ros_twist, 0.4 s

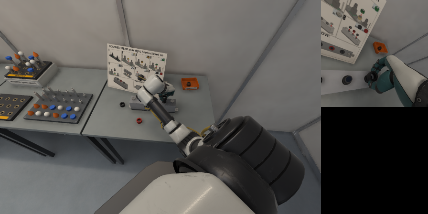R 429 -418 940, 0 -1 -100, 22 -97 1, 26, tips 15 25 124, 24 67 125, 6 66 125, -10 43 56, -22 42 51. Base. Head -41 53. Camera 47 -53 1539, 45 -40 -80, -66 -75 0

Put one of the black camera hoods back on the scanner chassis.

twist: {linear: {x: -0.004, y: -0.001, z: -0.024}, angular: {x: 0.00, y: 0.00, z: 0.00}}
gripper: {position: 0.011}
thumb: {thumb_x: 0.000, thumb_y: 0.000, thumb_z: 0.000}
index: {index_x: 0.000, index_y: 0.000, index_z: 0.000}
middle: {middle_x: 0.000, middle_y: 0.000, middle_z: 0.000}
ring: {ring_x: 0.000, ring_y: 0.000, ring_z: 0.000}
little: {little_x: 0.000, little_y: 0.000, little_z: 0.000}
cmd_vel: {linear: {x: 0.000, y: 0.000}, angular: {z: 0.000}}
head: {pan: 0.00, tilt: 0.00}
